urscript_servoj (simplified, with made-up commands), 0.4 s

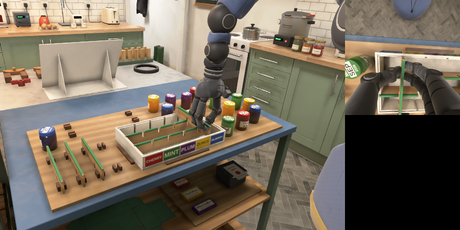R joints 20 126 -67 134 -34 0 75, 262 -670 90, 6 3 -100, 85 52 6, 0, tips 0 -11 176, 15 10 177, -15 11 177. Torso joints 712. Base. Camera 424 172 525, -5 -90 -43, -100 3 5
servoj([0.3536, 2.1993, -1.1696, 2.3392, -0.6009, 0.0069, 1.3103])
rq_move(255)
set_thumb([0.000, -0.011, 0.176])
set_index([0.015, 0.010, 0.177])
set_middle([-0.015, 0.011, 0.177])
set_torso([0.712])
set_base([0.000, 0.000, 0.0000])

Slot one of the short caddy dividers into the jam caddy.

servoj([0.3465, 2.1636, -1.1905, 2.3264, -0.5880, -0.0257, 1.3013])
set_thumb([0.000, 0.016, 0.160])
set_index([0.015, -0.012, 0.166])
set_middle([-0.015, -0.013, 0.166])
set_base([0.000, 0.000, -0.0002])
